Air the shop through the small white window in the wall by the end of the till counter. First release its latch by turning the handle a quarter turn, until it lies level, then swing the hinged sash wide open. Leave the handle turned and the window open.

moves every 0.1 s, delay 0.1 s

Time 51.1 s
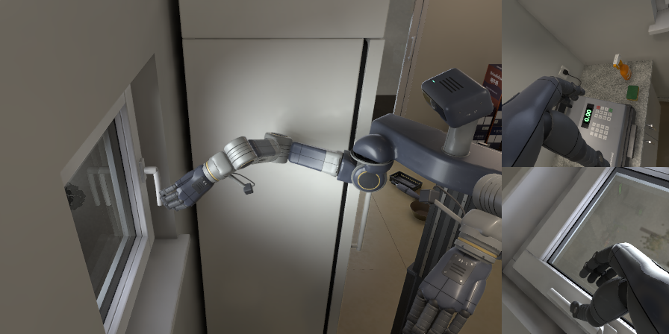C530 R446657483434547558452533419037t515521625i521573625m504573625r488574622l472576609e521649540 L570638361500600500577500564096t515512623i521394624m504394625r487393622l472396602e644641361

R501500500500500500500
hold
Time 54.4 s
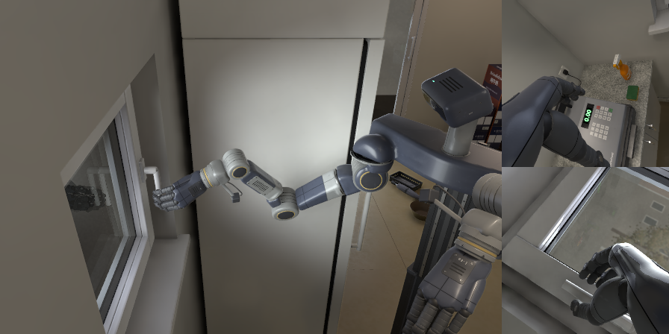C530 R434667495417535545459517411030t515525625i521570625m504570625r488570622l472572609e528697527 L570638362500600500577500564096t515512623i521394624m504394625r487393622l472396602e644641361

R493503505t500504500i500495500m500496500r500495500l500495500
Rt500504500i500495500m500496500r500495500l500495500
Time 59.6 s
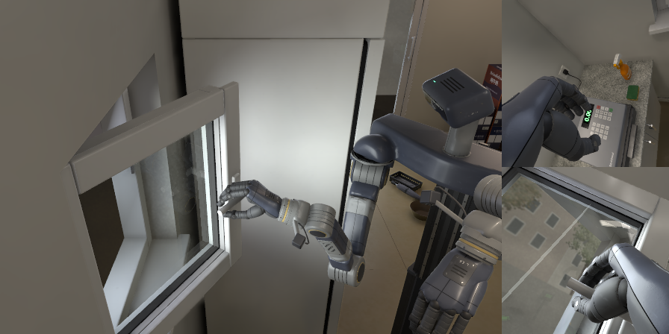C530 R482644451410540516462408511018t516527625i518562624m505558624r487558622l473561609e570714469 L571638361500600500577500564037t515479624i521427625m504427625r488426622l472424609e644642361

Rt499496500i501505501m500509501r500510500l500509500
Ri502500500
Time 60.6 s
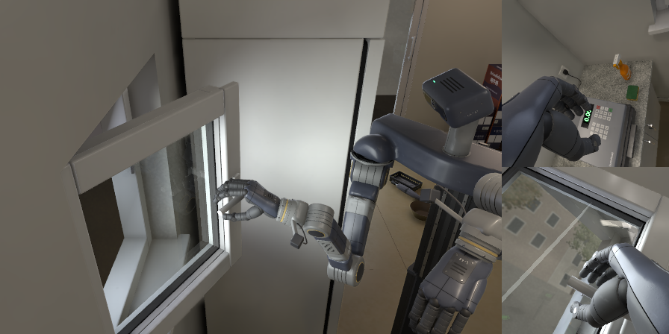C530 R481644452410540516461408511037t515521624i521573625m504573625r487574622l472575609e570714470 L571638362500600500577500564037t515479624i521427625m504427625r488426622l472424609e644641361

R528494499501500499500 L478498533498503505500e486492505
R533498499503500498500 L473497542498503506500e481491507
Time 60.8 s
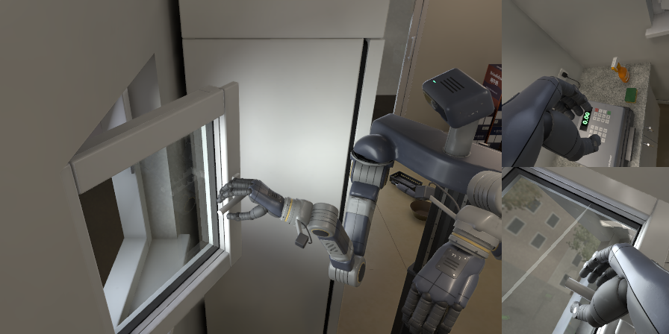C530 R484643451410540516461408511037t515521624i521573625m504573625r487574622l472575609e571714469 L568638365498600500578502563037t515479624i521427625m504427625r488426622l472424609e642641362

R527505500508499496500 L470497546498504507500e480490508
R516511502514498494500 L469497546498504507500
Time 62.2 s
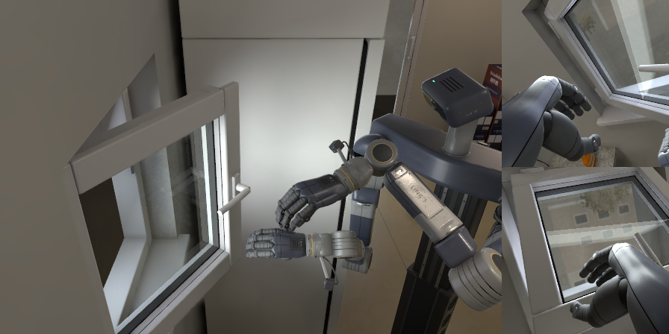C530 R502690457422549540437441450037t515521624i521573625m504573625r487574622l472575609e588731500 L518636430452587492580547536037t515479624i521427625m504427625r488426622l472424609e605637384

R502552508509499495500 L470505530495509516500e487515510
R501551508508499496500 L473505525495509516500e490516507
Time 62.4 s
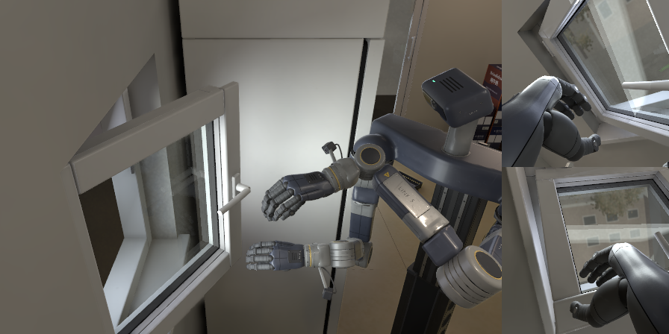C530 R502701459424548544435447445037t515521624i521573625m504573625r487574622l472575609e590732508 L510637438442581493577557528037t515479624i521427625m504427625r488426622l472424609e601640388

R501552508508499496500 L476506520495510516500
R501552508508499496500 L478506516495510516500
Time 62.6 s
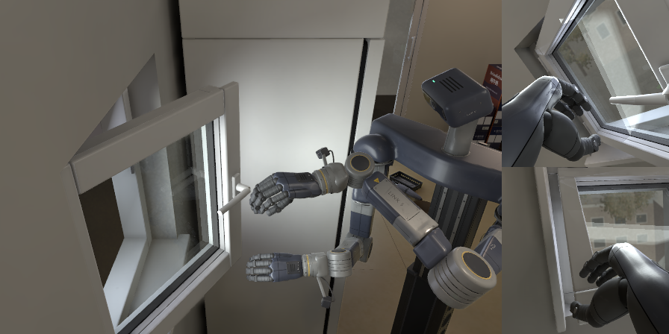C530 R502713460425548546434453441037t515521624i521573625m504573625r487574622l472575609e592733515 L503638444433574494571567521037t515479624i521427625m504427625r488426622l472424609e599643389

R501552508508499496500 L480507512495510516500
R501551508507499496500 L482507510496509516500
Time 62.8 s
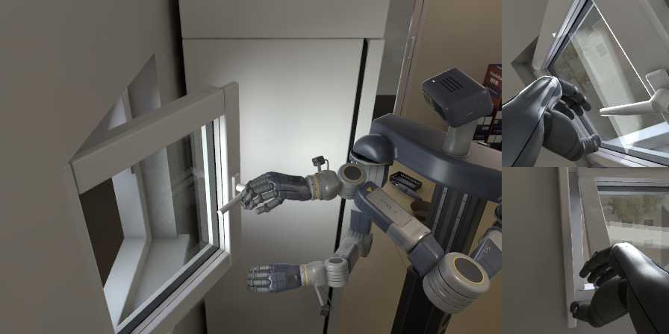C530 R502724462426547548433459438037t515521624i521573625m504573625r487574622l472575609e594732520 L498639448424565497564575513037t515479624i521427625m504427625r488426622l472424609e597647390

R501551508507499497500 L484507506496509515500e499526498
R501551508507499497500e502498505 L486507505496508514500t500497500i500504500m500504500r500504500l500504500e500525500
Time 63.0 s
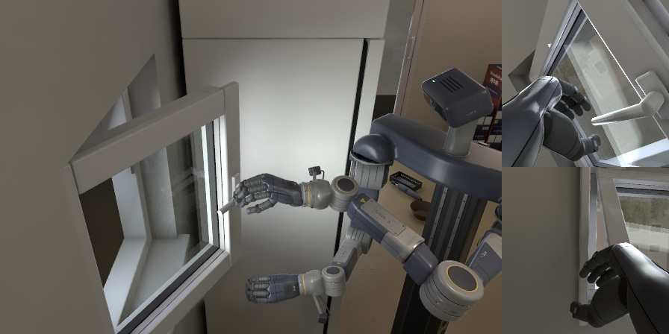C530 R502736464427546551432464435037t515521624i521573625m504573625r487574622l472575609e595732523 L493640450417556500556583506037t515479624i521427625m504427625r488426622l472424609e597653390

R501547508506499497500e500501504 L485508503497506510500t500496500m500505500r500505500l500505500
R501541506505499497500 L483509503498504506500t500496500i500504500m500505500r500505500l500505500
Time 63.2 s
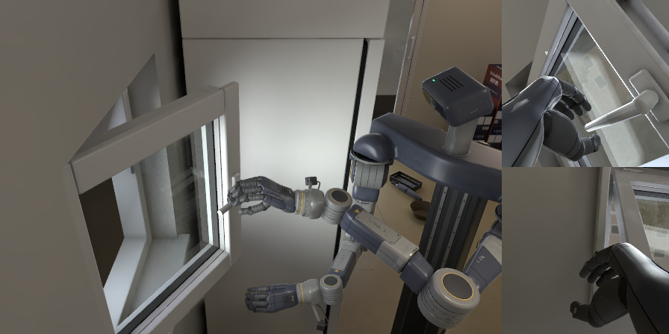C530 R502747466428545553432469433037t515521624i521573625m504573625r487574622l472575609e596731525 L489641451412547504547588500036t515479624i521428625m504428625r488427622l472425609e596658390

R501530504503499498500 L486506501t500497500i500504500m500505500r500505500l500505500
R500519503502499499500 L491504501t500497500i500504500m500505500r500505500l500505500
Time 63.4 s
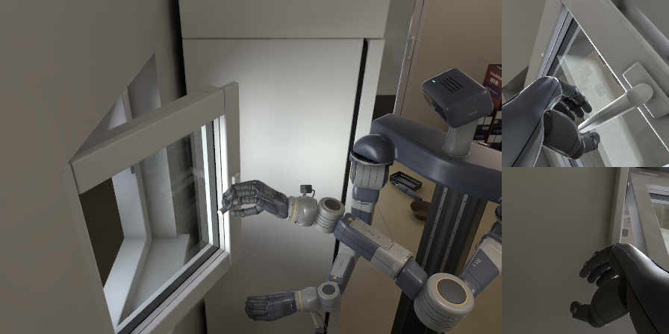C530 R502757467429545554432474432037t515521624i521573625m504573625r487574622l472575609e596732526 L485643452410543506543590497030t515476624i521431625m504431625r488431622l472429609e595662392

R501509502 L497501501t500497500i500504500m500505500r500505500l500505500
L501500500t500497500i500504500m500505500r500500499l500505500
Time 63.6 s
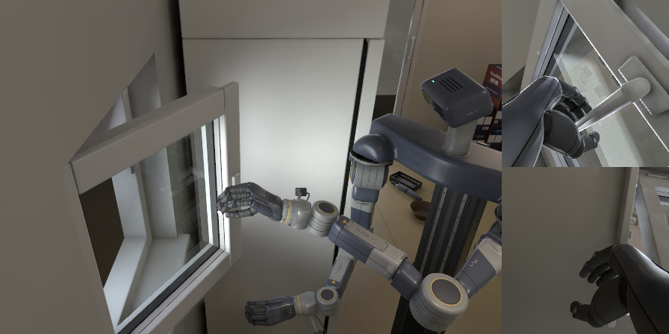C530 R501761468428544554432475431037t515521624i521573625m504573625r487574622l472575609e596732526 L482645452410542506542591497025t515474624i521434625m504435625r488434622l472432609e594663393

Lt499496500i500504500m500501500r500500499l500506500
Li500505500m500500499l500506500
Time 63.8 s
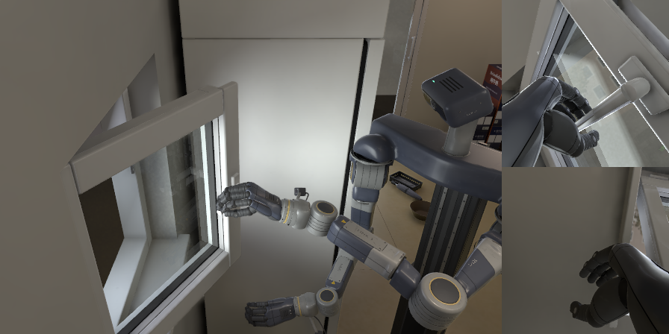C530 R502762468428544554432476430037t515521624i521573625m504573625r487574622l472575609e596732526 L482644453410542506542591497021t516473624i521436625m504436626r487434622l472435609e594664394

Lt500496500i500505500r500499500l500506500
Lt500496500i500505500l500506500
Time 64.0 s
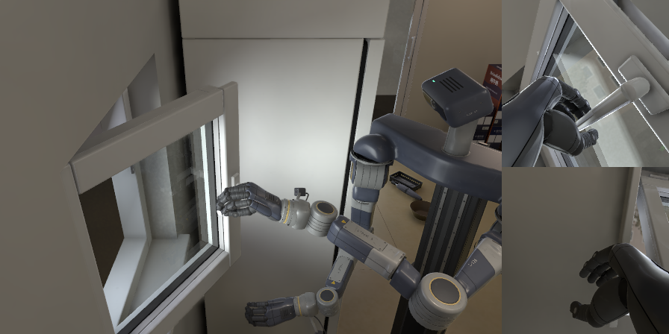C530 R502762468428544554432476430037t515521624i521573625m504573625r487574622l472575609e596732526 L482645453410542506542591497018t515470624i521439625m504436626r487434621l472440609e594664394

R502499499 Lt500496500i500505500l501506500
R502498498 Lt500496500i500505500m499500500
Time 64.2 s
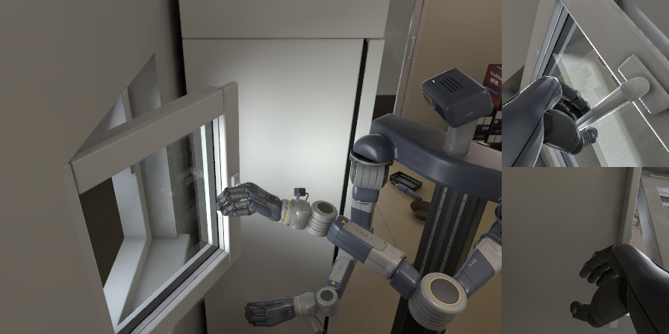C530 R502762468429544554432476430037t515521624i521573625m504573625r487574622l472575609e596732526 L482645452410542506542591497014t515468624i521442625m504435625r487433621l472443609e594664394

Lt500496500i500505500m499500500
Lt500496500i500501499m500500501
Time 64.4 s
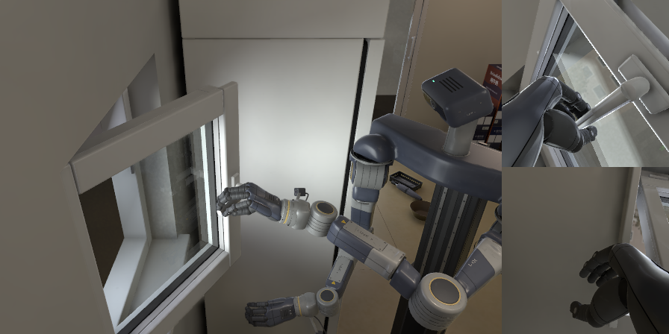C530 R502762468428544554432476430037t515521624i521573625m504573625r487574622l472575609e596732526 L482645453410542506542591497011t515465624i521444626m504435625r487433621l473447609e594664394

Lt500497499i500504499m501501500l500497500
Lt502482493i499512495m501506498r500502500
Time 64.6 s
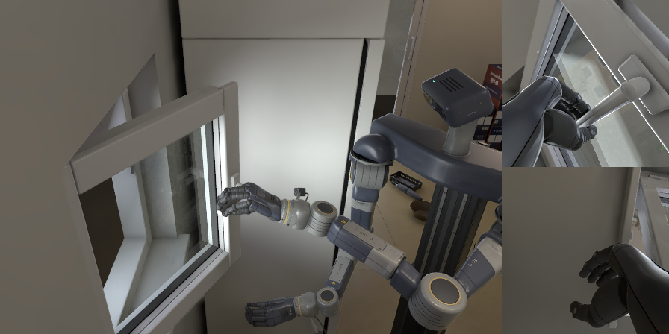C530 R502762468428544554432476430037t515521624i521573625m504573625r487574622l472575609e596732526 L482645452410542506542591497009t515464625i521445626m504435626r487433621l473447609e594664394

L503499498t504469484i498520491m500510495r500504499
L507498495499502501500t505464480i498522489m500511495r501505499
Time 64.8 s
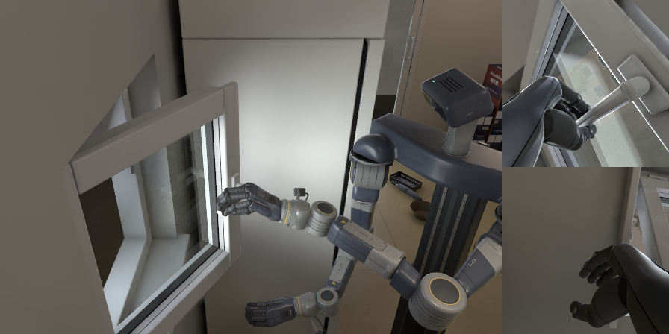C530 R502762468428544554432476430037t515521624i521573625m504573625r487574622l472575609e596732526 L482645452410542506542591497005t515462624i521447625m504436625r487433621l473445609e594664394

L513497490498504502500r501506499
L520496484498506502500m501510496
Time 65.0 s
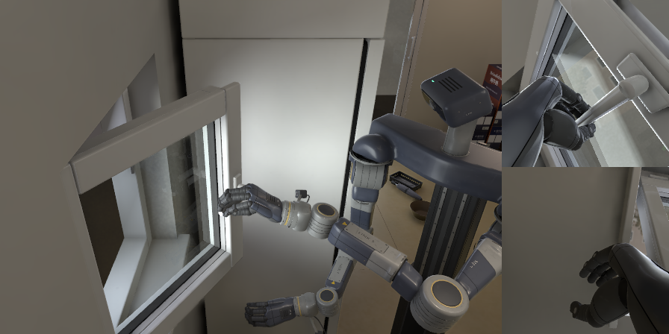C530 R501762468429545554432476430037t515521624i521573625m504573625r487574622l472575609e596732526 L483645451409542507541591495003t515461623i521449625m504437624r488434621l473444609e595664392

L526495477499509501500e525500470
L531494470499511501500e533497464
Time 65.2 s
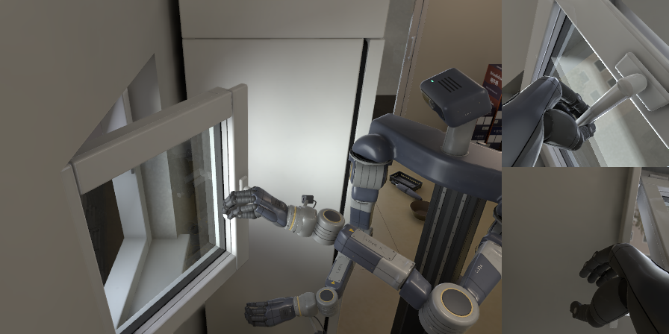C530 R501762468429545554432476431037t515521624i521573625m504573625r487574622l472575609e596732526 L487645448409541511540591491002t515461623i521449625m504438624r488434621l473444609e599665388

L534494464500513501500e540501463
L535494459501514501500e543502466
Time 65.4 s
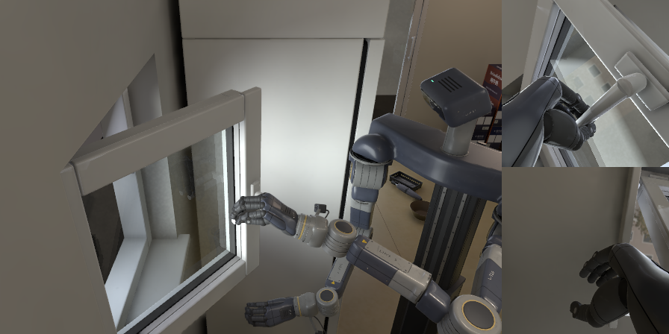C530 R501762468429545554432476430037t515521624i521573625m504573625r487574622l472575609e596732526 L493645442410540519539591487002t516461623i521449625m505438624r488435621l473444609e605665380

L534494456501514500500
L531494455500514500500
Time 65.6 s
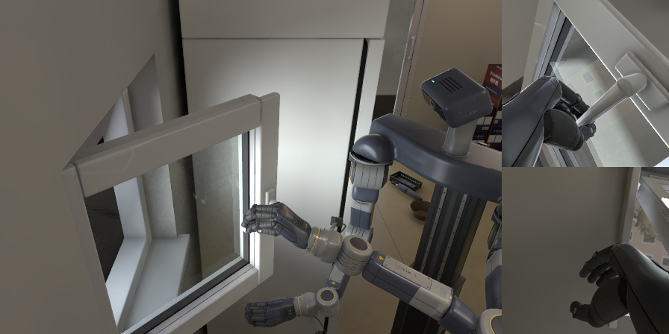C530 R502762468428544554432476430037t515521624i521573625m504573625r487574622l472575609e596732526 L500645433413540528537592483002t516461623i521449624m505438624r488435621l473444609e614667373

L528494454500515500500
L525495453501515500500
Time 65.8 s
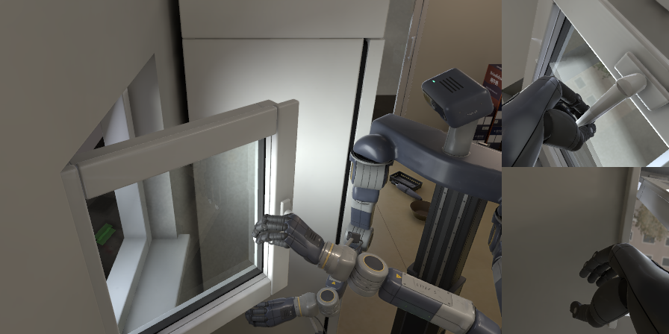C530 R502762468428544554432476430037t515521624i521573625m504573625r487574622l472575609e596732526 L506645424416540537535591479002t516461623i521449624m505438624r488435621l473444609e623668367

L523495451501514500500
L520495450500514500500i498518491r500505499
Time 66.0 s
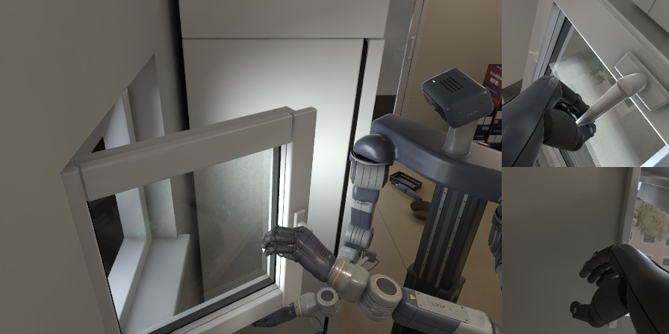C530 R502762468428544554432476430037t515521624i521573625m504573625r487574622l472575609e596732526 L511645414421540546532592476002t516461623i521449624m505438624r488435621l473444609e629669365

L517494451500514500500
L513494456501513500500
